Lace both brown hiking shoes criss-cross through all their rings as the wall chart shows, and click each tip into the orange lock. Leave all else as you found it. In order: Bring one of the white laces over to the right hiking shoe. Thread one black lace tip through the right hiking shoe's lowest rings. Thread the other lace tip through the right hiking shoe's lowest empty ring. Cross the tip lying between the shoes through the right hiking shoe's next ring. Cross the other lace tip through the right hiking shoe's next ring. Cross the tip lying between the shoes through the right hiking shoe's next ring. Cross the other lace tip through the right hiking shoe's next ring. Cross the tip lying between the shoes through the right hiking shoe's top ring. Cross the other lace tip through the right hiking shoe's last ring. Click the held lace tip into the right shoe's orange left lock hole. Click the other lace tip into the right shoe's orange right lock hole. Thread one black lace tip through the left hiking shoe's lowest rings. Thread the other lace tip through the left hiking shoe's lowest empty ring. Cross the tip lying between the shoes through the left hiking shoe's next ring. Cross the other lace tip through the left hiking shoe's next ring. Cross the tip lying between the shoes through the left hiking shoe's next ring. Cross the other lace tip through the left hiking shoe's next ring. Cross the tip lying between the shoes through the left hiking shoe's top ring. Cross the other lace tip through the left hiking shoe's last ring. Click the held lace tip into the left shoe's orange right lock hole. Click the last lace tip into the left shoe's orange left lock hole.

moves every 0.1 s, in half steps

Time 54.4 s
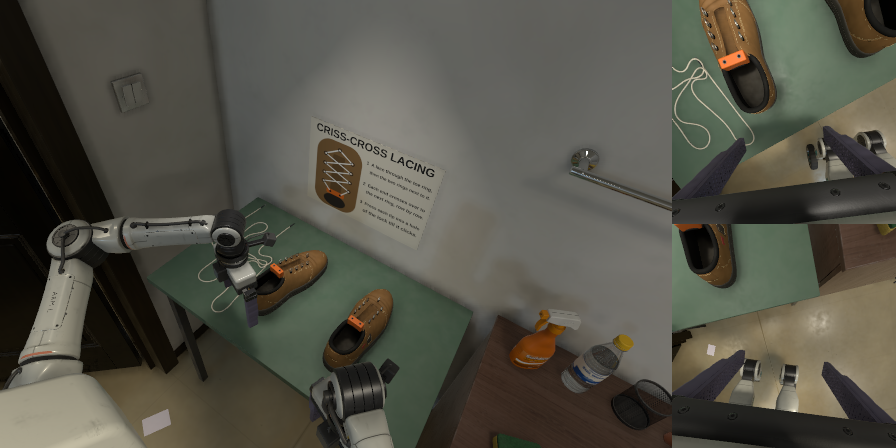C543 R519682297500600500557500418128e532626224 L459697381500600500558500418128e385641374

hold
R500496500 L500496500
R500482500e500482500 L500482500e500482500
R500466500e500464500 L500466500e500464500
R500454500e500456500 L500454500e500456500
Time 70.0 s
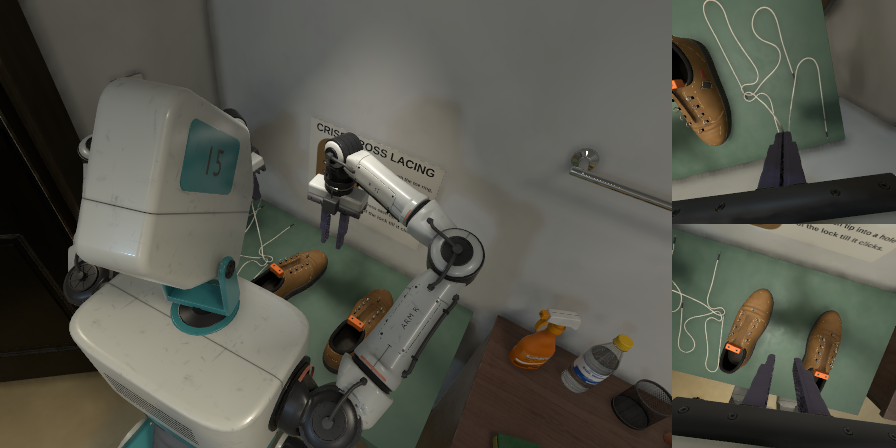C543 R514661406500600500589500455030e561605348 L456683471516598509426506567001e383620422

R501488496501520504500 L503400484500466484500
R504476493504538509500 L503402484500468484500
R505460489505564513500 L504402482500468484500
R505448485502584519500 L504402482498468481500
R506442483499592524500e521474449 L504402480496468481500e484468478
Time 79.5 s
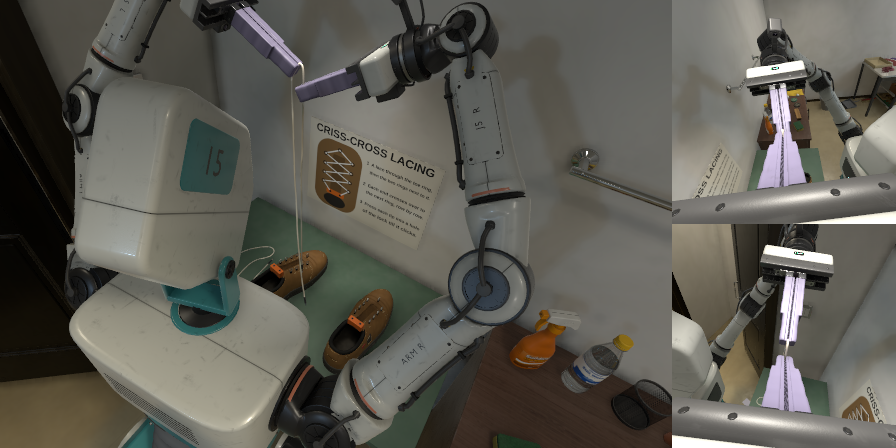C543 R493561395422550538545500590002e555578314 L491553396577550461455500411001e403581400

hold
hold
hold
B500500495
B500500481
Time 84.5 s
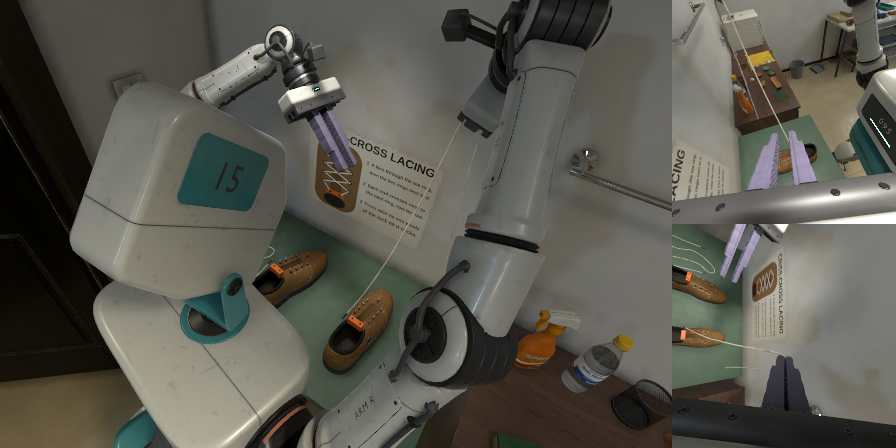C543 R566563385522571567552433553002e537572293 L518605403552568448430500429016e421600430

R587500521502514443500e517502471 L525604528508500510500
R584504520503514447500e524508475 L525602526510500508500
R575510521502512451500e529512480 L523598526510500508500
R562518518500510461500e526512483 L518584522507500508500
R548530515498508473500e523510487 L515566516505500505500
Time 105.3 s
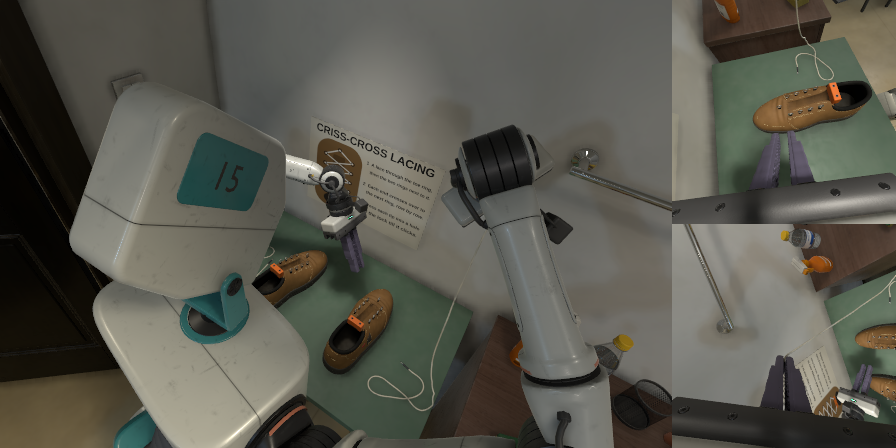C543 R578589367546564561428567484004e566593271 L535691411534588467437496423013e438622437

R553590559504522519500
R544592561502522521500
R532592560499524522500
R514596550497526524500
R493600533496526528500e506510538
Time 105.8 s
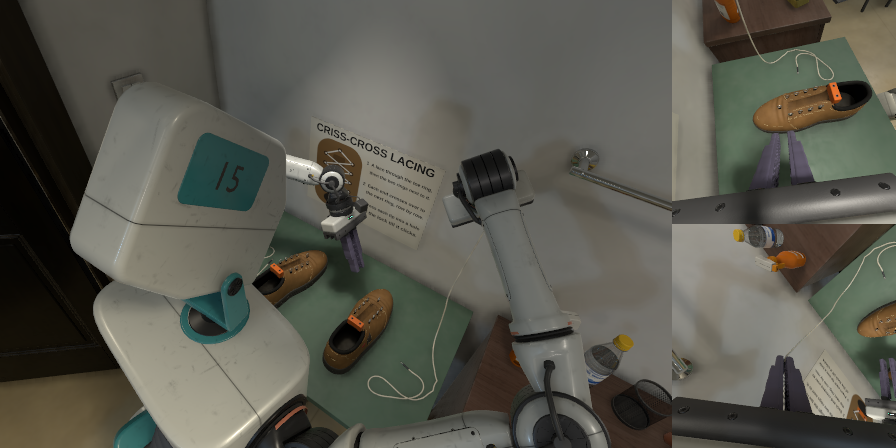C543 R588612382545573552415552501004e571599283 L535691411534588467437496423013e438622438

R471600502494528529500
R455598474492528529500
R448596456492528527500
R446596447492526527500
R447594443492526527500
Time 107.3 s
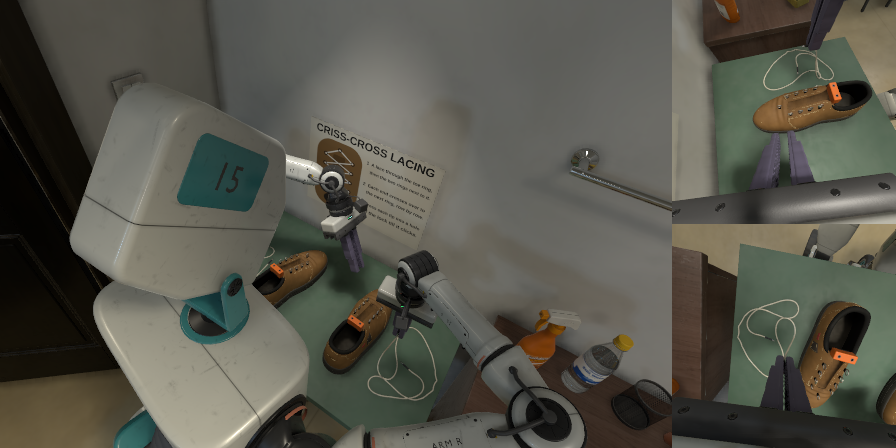C543 R559695365507599507414503551004e580621290 L535691411534588467437496423013e438622438

R548590562492500510500
R550588562494500509500
R550586560495500505500
R545574555
R538560551
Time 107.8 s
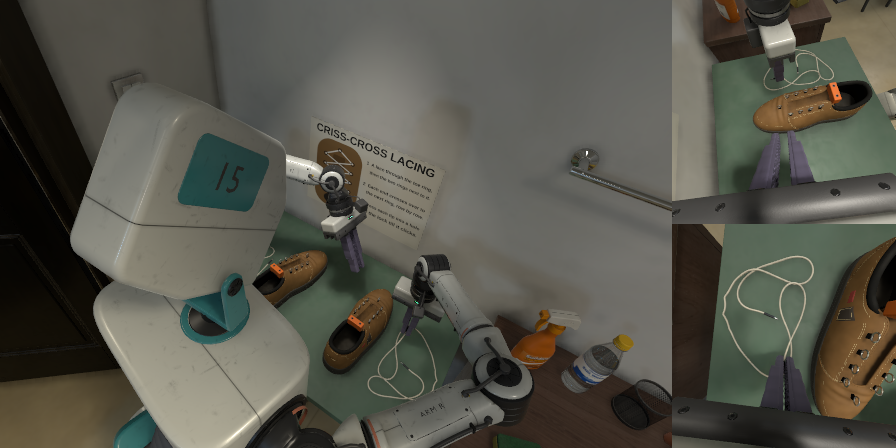C543 R572719381499600499414500551004e578635309 L535691411534588467437496423013e438622437

R533542546502498498500
R528528541
R524518538
R523510536502500498500
R517504526
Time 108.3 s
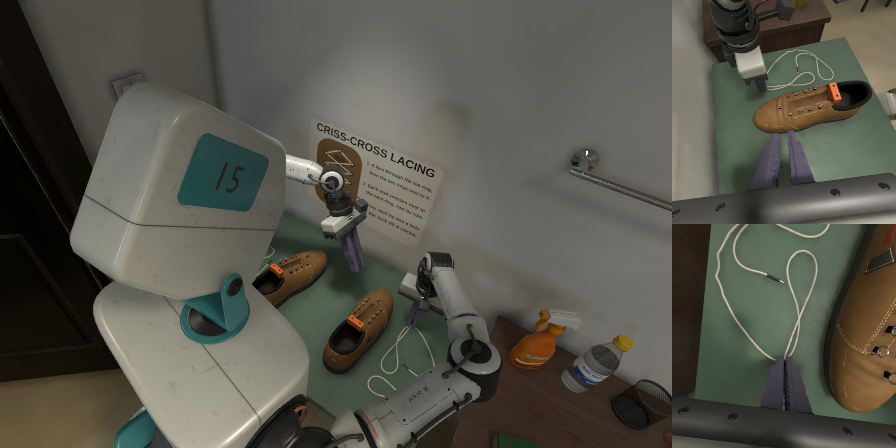C543 R579727392499600499414500551004e573642320 L535691411534588467437496423013e438622437

R511504517502500498522
hold
hold
R502504500500500500500
hold
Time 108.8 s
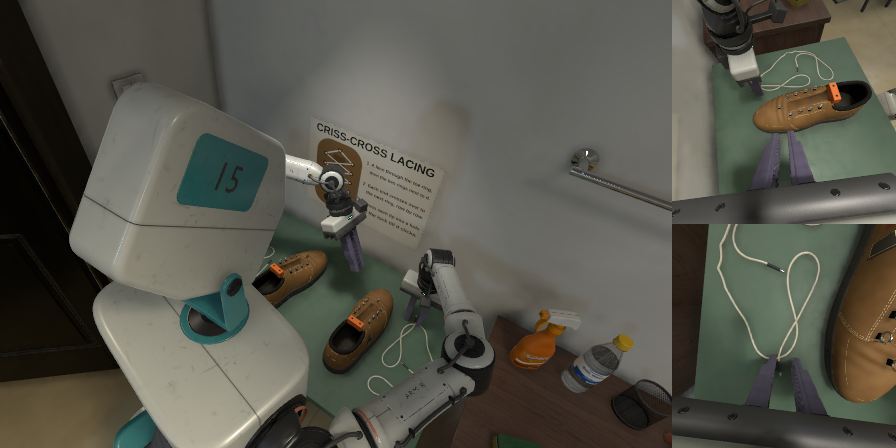C543 R580727394500600500414500551025e572643322 L535691411534588467437496423013e438622437

hold
R502502498
R502498498
R500496498
R497494493
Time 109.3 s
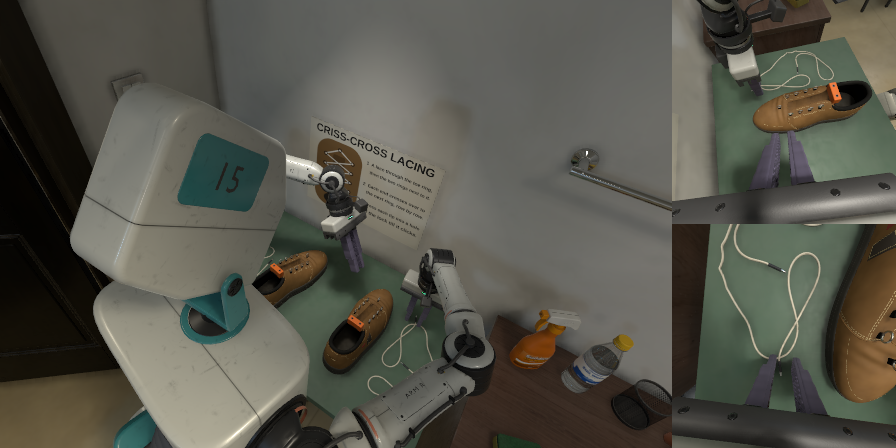C543 R580727394500600500414500551026e572642321 L535691411534588467437496423013e438622438

R494494490
R497496493
hold
hold
hold
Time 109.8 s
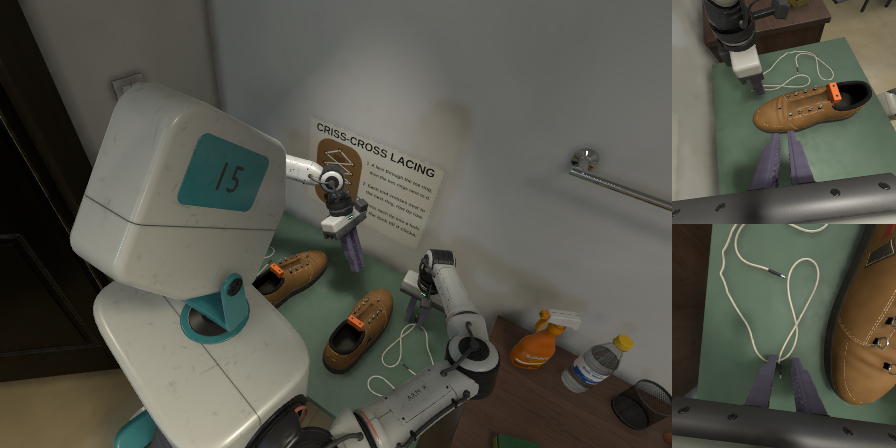C543 R580726393500600500414500551026e573642320 L535691411534588467437496423013e438622438

R500500502500498500500
R506502510500490500500
R513504517500480500500
R516504522500472500500
R517506524500470500500
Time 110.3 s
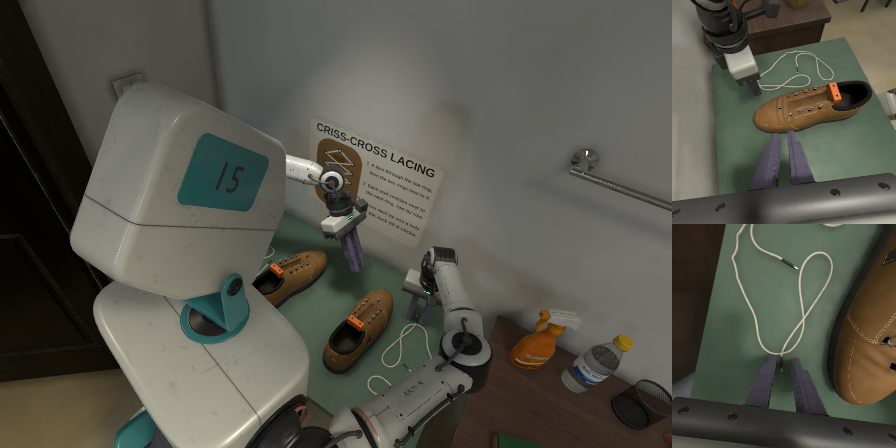C543 R582726396500600500408500539026e570643324 L535691411534588467437496423013e438622437

R513510517502480498500
R506510510502492498500
R503506503
hold
hold
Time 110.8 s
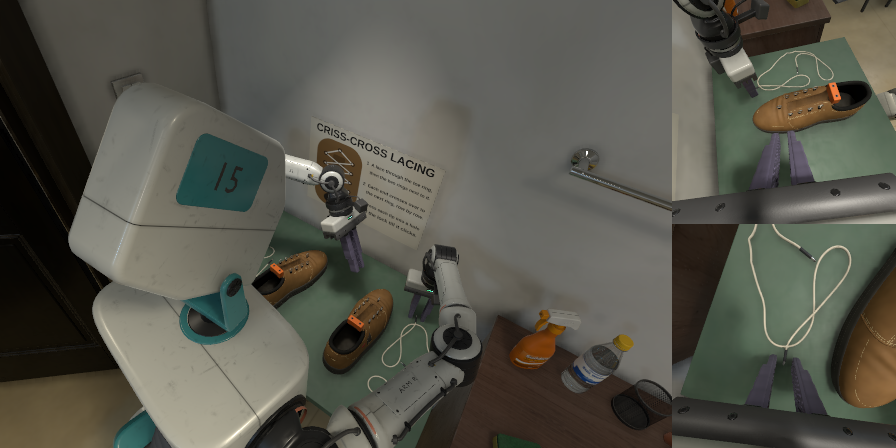C543 R584728398500600500405500530025e568645326 L535691411534588467437496423013e438622437

R502504502500500500475
hold
hold
hold
hold
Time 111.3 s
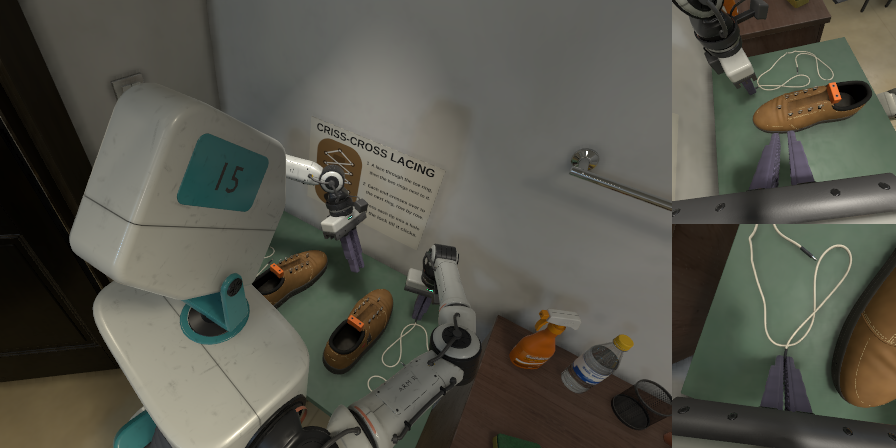C543 R584728399500600500404500530004e568645327 L535691411534588467437496423013e438622438

hold
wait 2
R499500504
R496496509502498500500
R491492523509492498500
R489492532513486497500
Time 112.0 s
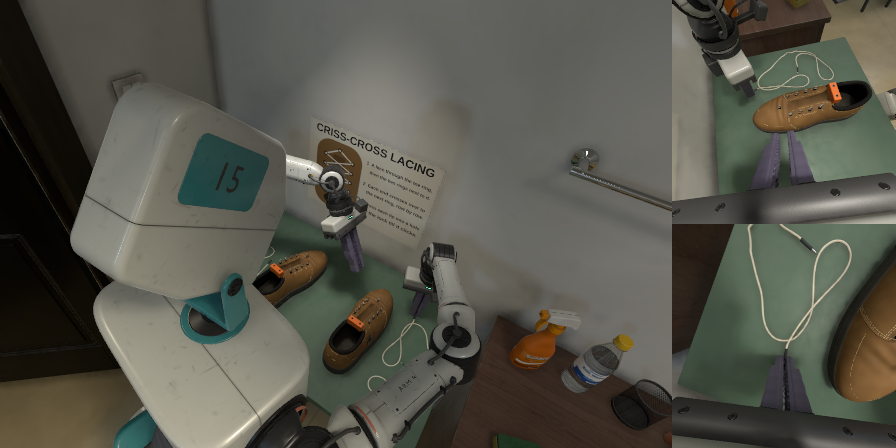C543 R583727401500600503404500527004e568645327 L535691411534588467437496423013e438622438

R488494534515484497500
R486498534515484497500
R491500521511488496500
R496504509506494499520
hold
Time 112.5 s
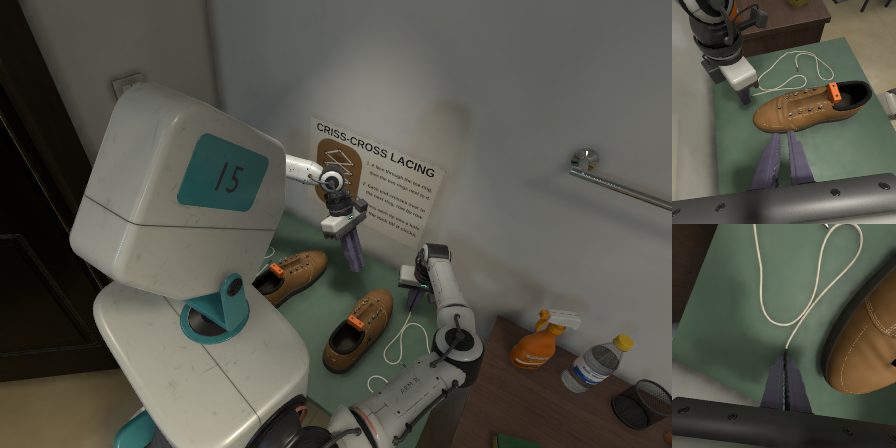C543 R580727408502599514401500515004e569645326 L535691411534588467437496423013e438622438

hold
hold
hold
R500500500
hold
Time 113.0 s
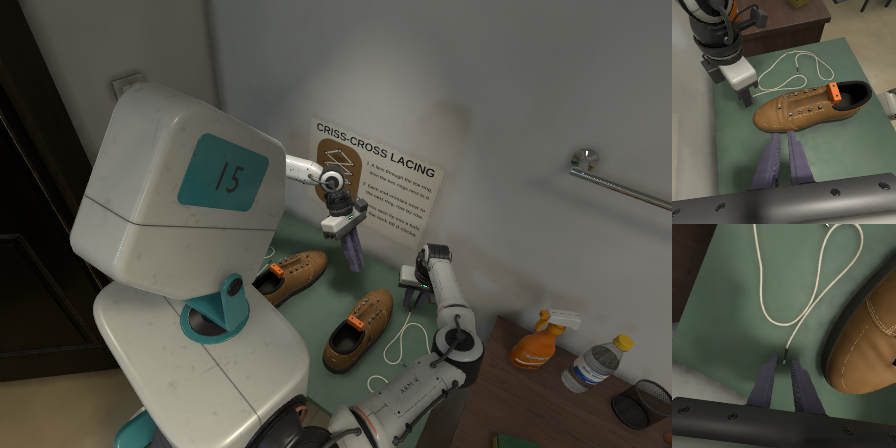C543 R580727408502599514401500515024e569645326 L535691411534588467437496423013e438622438

R500496500498500500500
R499494496
R496496483492500500500
R497498469483500502500
R495500468483500504500
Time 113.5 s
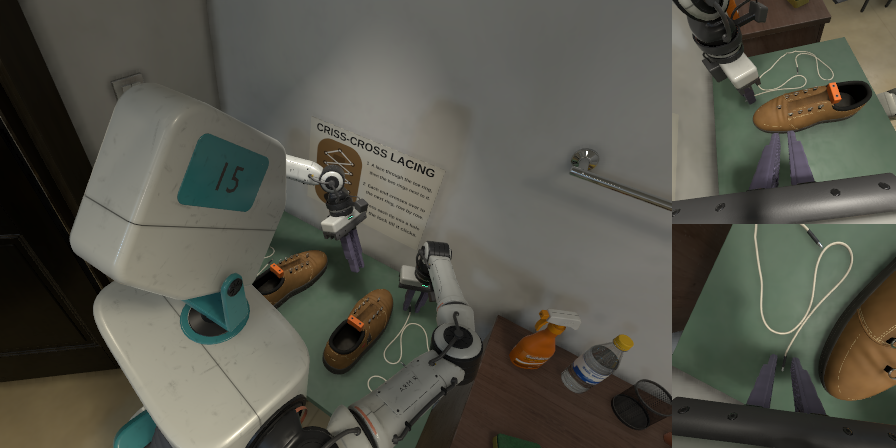C543 R580726403501600505401500515024e568644326 L535691411534588467437496423013e438622437

R496502472485500503500
R498502483
hold
R500500498498500500500
R500500500
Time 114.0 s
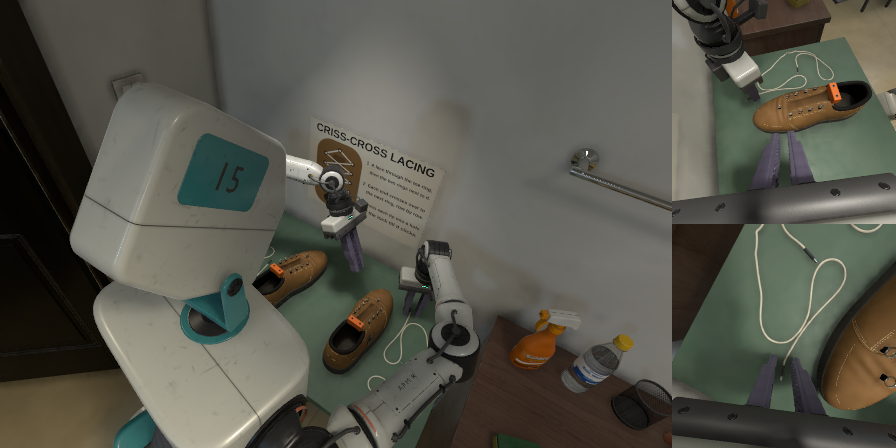C543 R579726400500600500401500515024e568644328 L535691411534588467437496423013e438622437

hold
R500500500
hold
hold
R500504500
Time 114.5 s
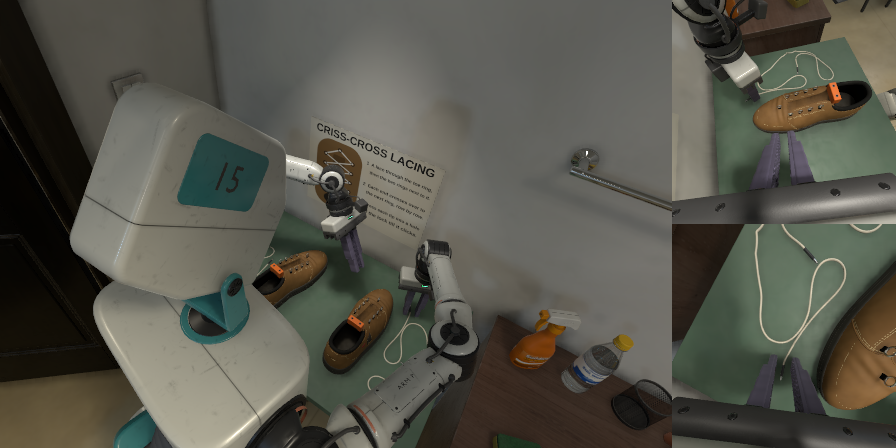C543 R579726400500600500401500515024e567644328 L535691411534588467437496423013e438622437

R502508500
R502510500
R500508500500502500500
hold
hold
R500502500500500500476
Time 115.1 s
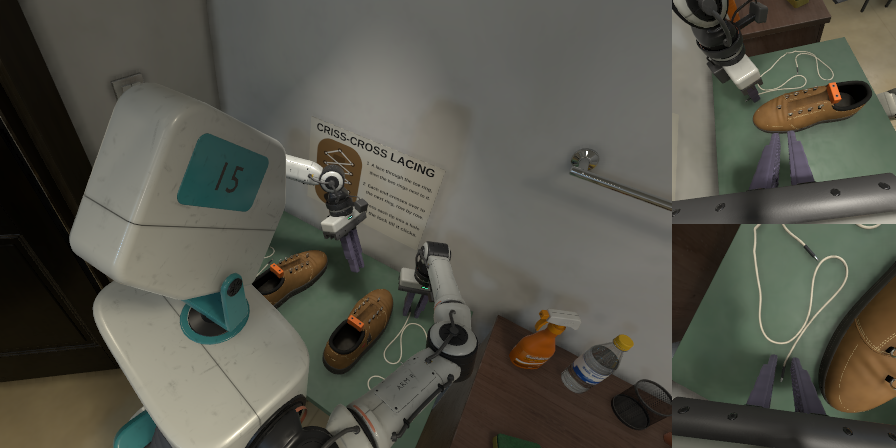C543 R579728400500600500401500516024e567645328 L535691411534588467437496423013e438622437

hold
hold
hold
hold
hold
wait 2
